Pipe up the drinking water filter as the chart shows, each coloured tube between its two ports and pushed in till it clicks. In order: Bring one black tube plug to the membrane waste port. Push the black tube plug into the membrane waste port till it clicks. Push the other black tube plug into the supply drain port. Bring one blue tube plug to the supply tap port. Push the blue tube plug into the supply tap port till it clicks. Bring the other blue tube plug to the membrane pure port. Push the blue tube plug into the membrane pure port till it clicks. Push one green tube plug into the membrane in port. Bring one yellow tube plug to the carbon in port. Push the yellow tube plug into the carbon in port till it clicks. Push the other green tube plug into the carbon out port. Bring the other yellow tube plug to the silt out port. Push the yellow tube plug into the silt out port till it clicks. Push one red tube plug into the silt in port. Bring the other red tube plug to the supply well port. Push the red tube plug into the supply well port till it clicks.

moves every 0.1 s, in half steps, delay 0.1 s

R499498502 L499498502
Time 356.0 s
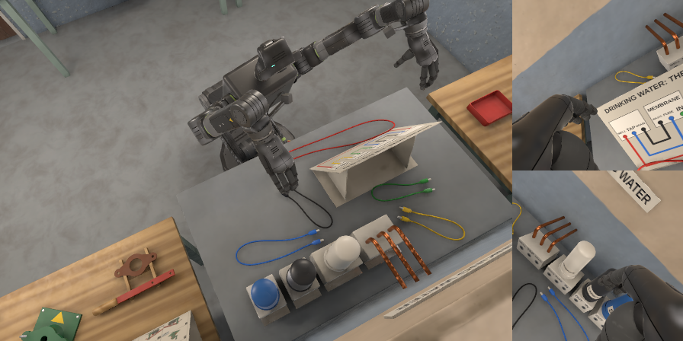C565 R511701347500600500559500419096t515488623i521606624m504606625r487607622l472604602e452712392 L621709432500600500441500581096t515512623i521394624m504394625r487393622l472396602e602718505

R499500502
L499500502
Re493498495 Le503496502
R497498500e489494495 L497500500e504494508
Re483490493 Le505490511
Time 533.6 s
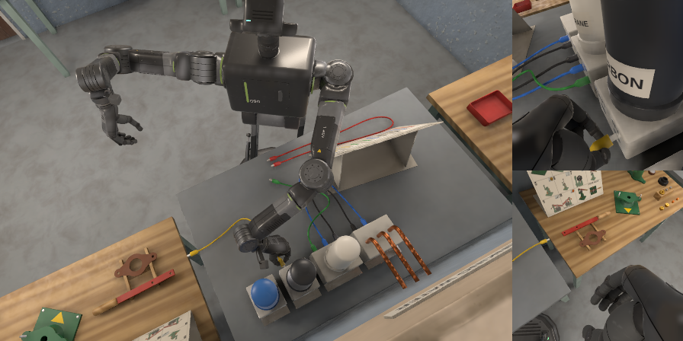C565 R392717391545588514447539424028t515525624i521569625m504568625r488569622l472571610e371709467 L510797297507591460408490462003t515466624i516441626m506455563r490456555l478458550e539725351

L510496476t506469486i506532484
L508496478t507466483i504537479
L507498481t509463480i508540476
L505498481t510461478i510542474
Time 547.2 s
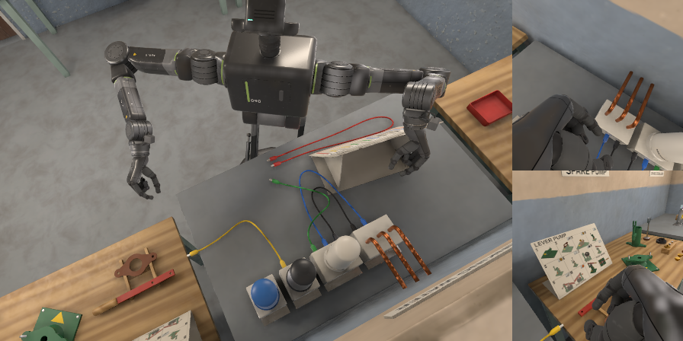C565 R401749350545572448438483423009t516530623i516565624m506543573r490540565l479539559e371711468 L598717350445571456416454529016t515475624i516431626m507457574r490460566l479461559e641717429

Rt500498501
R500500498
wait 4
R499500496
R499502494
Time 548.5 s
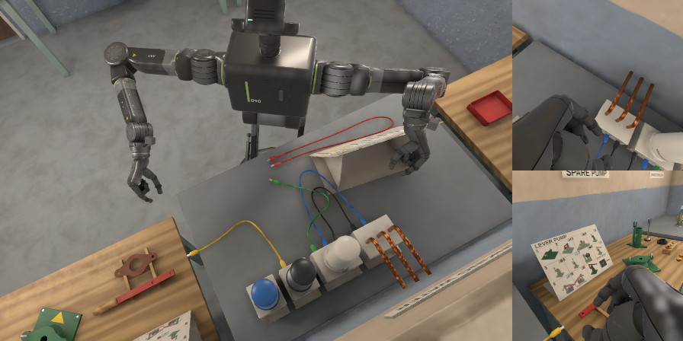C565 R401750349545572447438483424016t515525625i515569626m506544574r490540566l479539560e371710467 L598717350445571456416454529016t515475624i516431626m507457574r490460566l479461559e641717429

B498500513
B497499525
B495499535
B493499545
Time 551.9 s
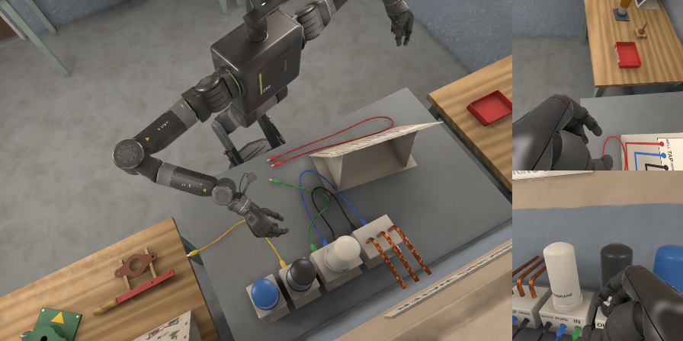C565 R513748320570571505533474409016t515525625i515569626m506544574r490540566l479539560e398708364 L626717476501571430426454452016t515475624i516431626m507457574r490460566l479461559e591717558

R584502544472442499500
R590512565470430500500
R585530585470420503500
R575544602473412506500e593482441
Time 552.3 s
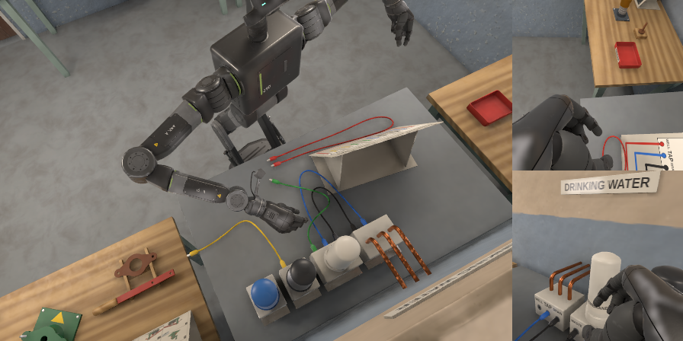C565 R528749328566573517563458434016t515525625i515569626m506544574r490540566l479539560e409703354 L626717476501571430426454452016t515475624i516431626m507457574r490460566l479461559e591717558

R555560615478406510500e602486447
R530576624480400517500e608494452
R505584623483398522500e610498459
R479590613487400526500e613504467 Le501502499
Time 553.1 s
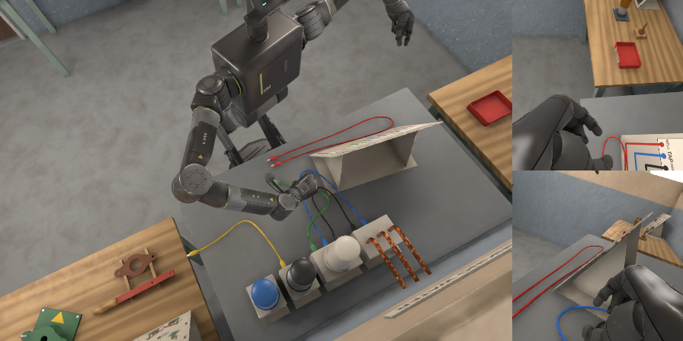C565 R531777370498589546582475552016t515525625i515569626m506544575r490540566l479539560e450701337 L627717475501571430426454452016t515475624i516431626m507457574r490460566l479461559e591717558

R443548521492434533500e582516501
R451538510493446529500e574514505
R462526503494456522500e557510506
R473516500495470517500e538510505
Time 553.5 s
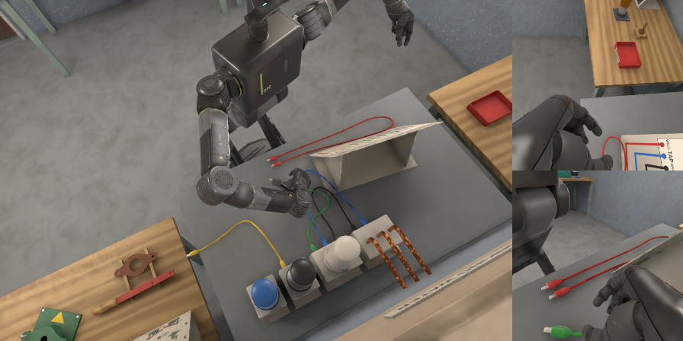C565 R519788376460586532553494584016t515525625i515569626m506544575r490540566l479539560e466704337 L627717476501571430426454452016t515475624i516431626m507457574r490460566l479461559e591717558

R483508498496482510500
R493502496499492504500
hold
hold
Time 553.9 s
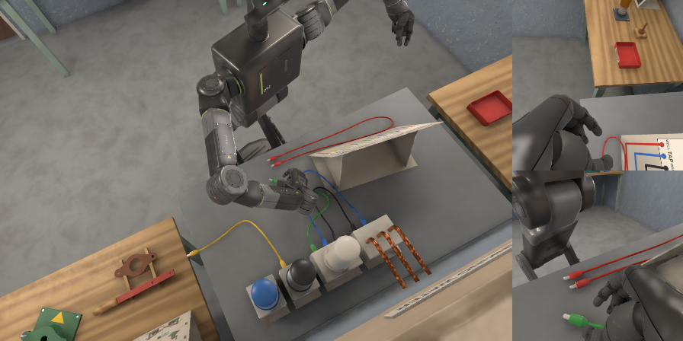C565 R515790375449583523540500591016t515525625i515569626m506544575r490540566l479539560e471706338 L627717476501571430426454452016t515475624i516431626m507457574r490460566l479461559e591717558

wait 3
R497498500
hold
R496498499
hold
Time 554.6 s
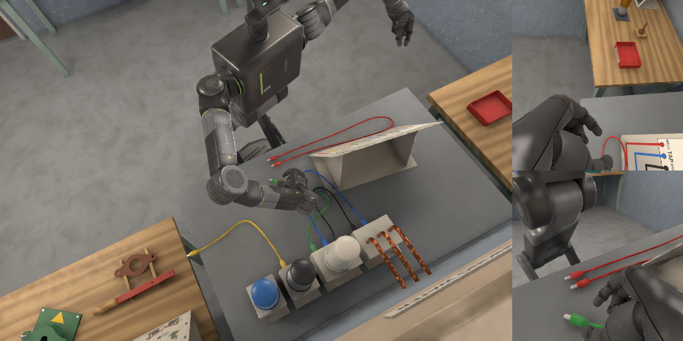C565 R515790375449583523540500592016t515525625i515569626m506544575r490540566l479539560e471706338 L627717476501571430426454452016t515475624i516431626m507457574r490460566l479461559e591717558

hold
hold
R490518508500498500500e497516500
R482538516e487536499
R477554522500496500500e489544501
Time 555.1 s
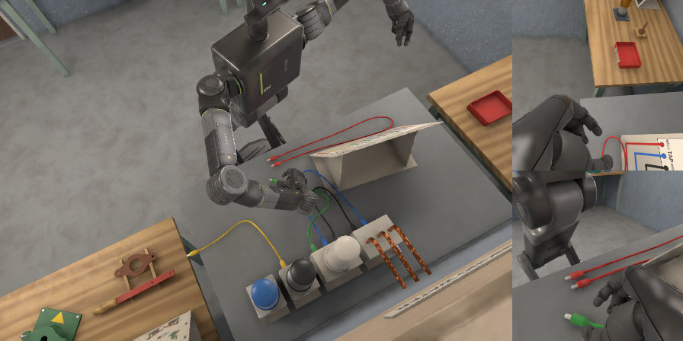C565 R514791376449583523540500592016t515525625i515569626m506544575r490540566l479539560e471706338 L627717476501571430426454452016t515475624i516431626m507457574r490460566l479461559e591717558

R477552520
R482544514
R485536508e497528503
R493528502e494528503
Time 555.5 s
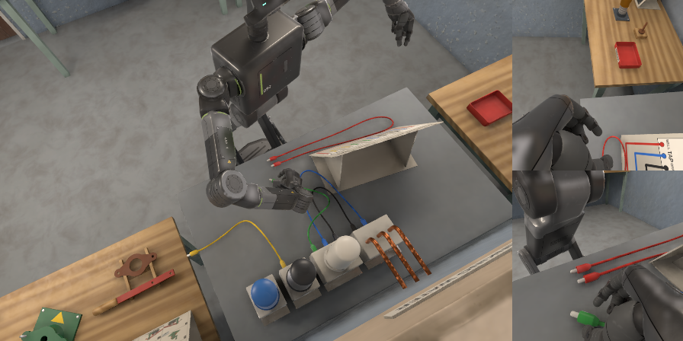C565 R510801380448583522538500592016t515525625i515569626m506544575r490540566l479539560e470714338 L627717476501571430426454452016t515475624i516431626m507457574r490460566l479461559e591717558

R496520499e490524502
R499510499e496514502
Rt498504500i499497500e497506500
Rt498506500i499495500
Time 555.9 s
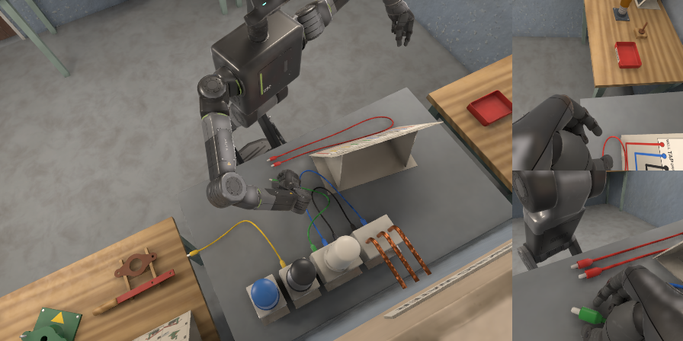C565 R510804380448583522538500592016t517525625i516568626m506544575r490540566l479539560e469718338 L627717476501571430426454452016t515475624i516431626m507457574r490460566l479461559e591718558

Ri499495500
Rt498507499i500493499
Rt498506499i500492499
hold
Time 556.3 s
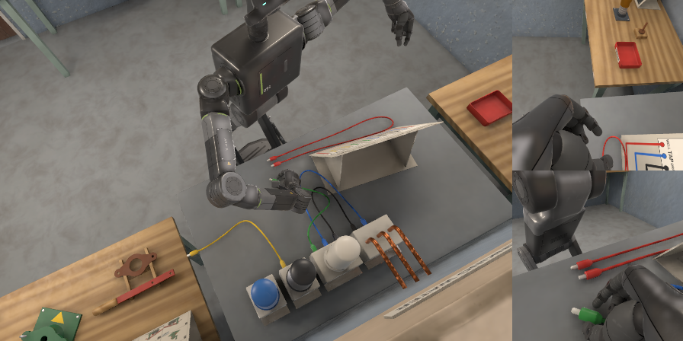C565 R510804381449583522538499592010t516530625i515566626m506544575r490540566l479539560e469718338 L627717476501571430426454452016t515475624i516431626m507457574r490460566l479461559e591718558

Rt498504500i500494500
Rt498500500i500497500
Rt500515495i502483494m500500498r500500499l500500499
Rt502531486i506469484m500500497r500500497l500500497
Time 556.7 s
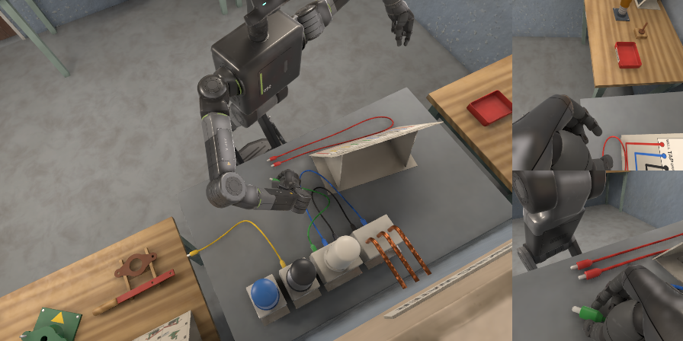C565 R510804381449583522539499592005t516532625i516561626m506544575r490540566l479539560e469718338 L627717476501571430426454452016t515475624i516431626m507457574r490460566l479461559e591718558

Rt505541477i509460475m500500497l501500497
Rm500500497r500500497
Rt504540477i509460475m500500497r500500497l501501498
Rm500500497l501500498
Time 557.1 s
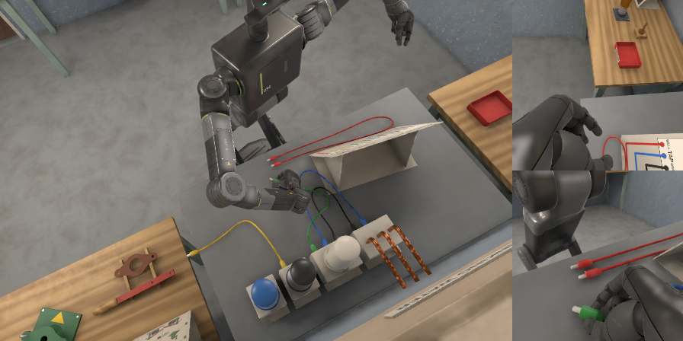C565 R510804381449583522539499592002t517535624i516559625m506544571r490540563l479539557e469718338 L627717476501571430426454452016t515475624i516431626m507457574r490460566l479461559e591718558

Rt504539478m500500497r500500497l500500498
Rm500500497r500500497l500500498
R497496497
R497478497m500500497r500501498l500501498
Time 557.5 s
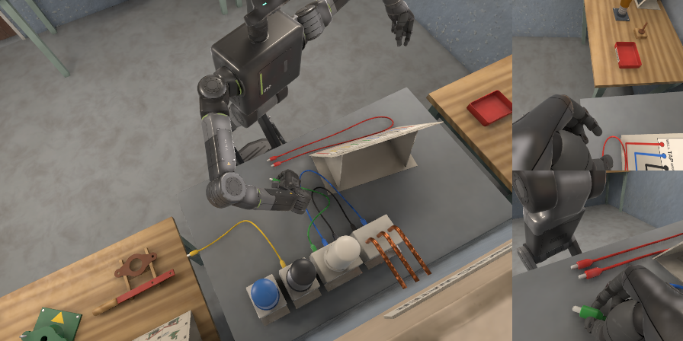C565 R510804380449583522539499592001t517536624i516560625m507544567r490540560l479540554e469718338 L627717476501571430426454452016t515475624i516431626m507457574r490460566l479461559e591718558

R497458497497496500500
R497442494497490497500t503532484i507464481m500500497r500501498l500501498
R498448493497480494500t502525489i506471486m500500497r500501498l500501498
R498466487495472493500t501518493i504478491
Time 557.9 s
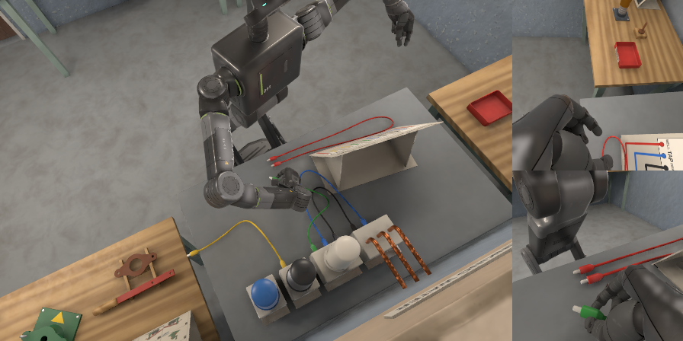C565 R509798380448583519536501593001t517536624i516560625m507544564r490541557l479541552e467714338 L627717475501571430426454452016t515475624i516431626m507457574r490460566l479461559e591718558

R498482485495464490500t501522491i505474489m500501498r499501499l500501499
R496488483494462489500t501518493i504479491r499502499
R496488483495462488500m500501500
R496488483495462488500m500500501
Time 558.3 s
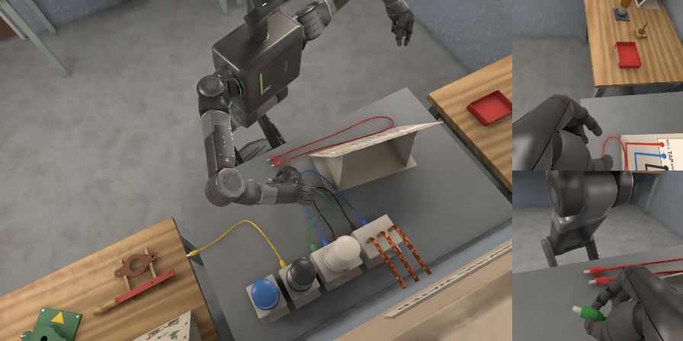C565 R509793377451587506515502599003t516535624i516560626m507545562r490542556l478542550e470709338 L627717476501571430426454452016t515475624i516431626m507457574r490460566l479461559e591718558

R496486483495460488500
R496486483497460489500
R498486479498460487500t503520493i499480492
R496486478499460489500
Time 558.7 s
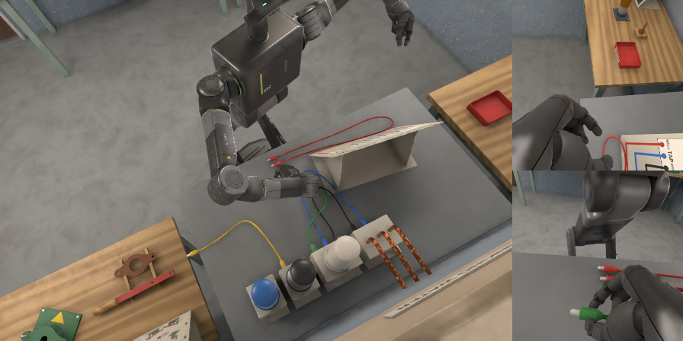C565 R509791373459591491490505599003t515534624i520559625m507545562r490543555l478542550e472706338 L627717476501571430426454452016t515475624i516431626m507457574r490460566l479461559e591718558

R496486475500460492500
R497486473498462493500
R499486472498460493500
R500486470500460494500
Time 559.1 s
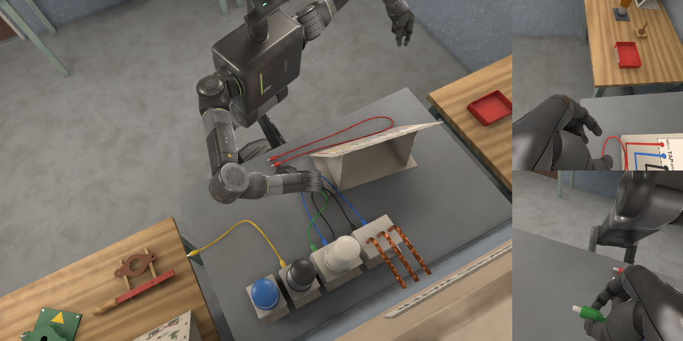C565 R509788368469593481464507593003t517534624i515560625m507545562r490543555l478542550e473703338 L627717476501571430426454452016t515475624i516431626m507457574r490460566l479461559e591718558

R501484466501460496500
R501486463500460497500
R501488460500460497500
R501488460499458499500
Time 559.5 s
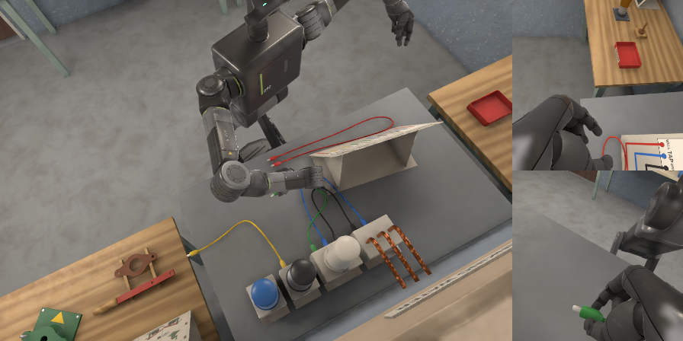C565 R509786362478594474441509580003t517534624i515560625m507545562r490543555l478542550e475701338 L627717476501571430426454452016t515475624i516431626m507457574r490460566l479461559e591718558

R502488459497460500500
R502490456496460502500e514480505
R503492455496460502500
R505494450496458502500
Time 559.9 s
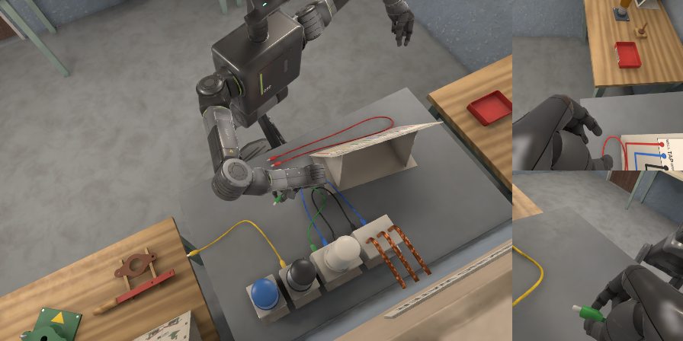C565 R510784354487594468422510561003t517534624i515560625m507545562r490543555l478542550e476698339 L627717476501571430426454452016t515475624i516431626m507457574r490460566l479461559e591718558

R506496449494458503500
R506498449494460503500
R504500447493460505500
R506504446493460505500
